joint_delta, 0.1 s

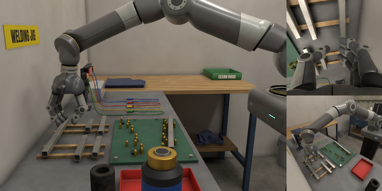R joints 24 61 16 55 -35 71 -19, 787 -210 89, 10 -2 -99, 98 -17 10, 24, tips 0 -25 175, 30 23 178, 0 22 178, -30 23 177. Torso joints 809. Base. Camera 548 740 417, -5 -97 -25, -100 5 0

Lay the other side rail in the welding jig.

R482569506369478566389499t500500500i500500500m500500500r500500500 B500500500
